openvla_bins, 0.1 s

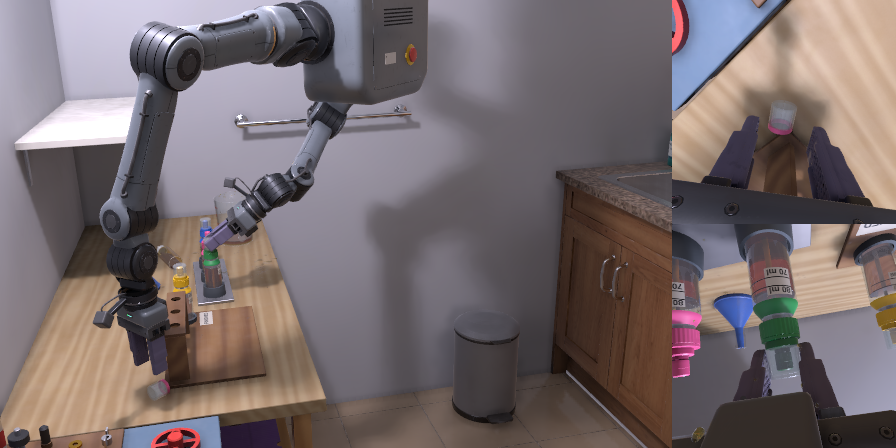R -313 45 1713, -79 62 3, 20 30 -93, 29. L -349 259 1287, 6 94 34, -77 -17 61, 46. Base. Camera 717, -3 -95 -31

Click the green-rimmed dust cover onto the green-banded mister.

128 128 128 128 128 128 0 128 128 128 128 128 128 126 128 128 128
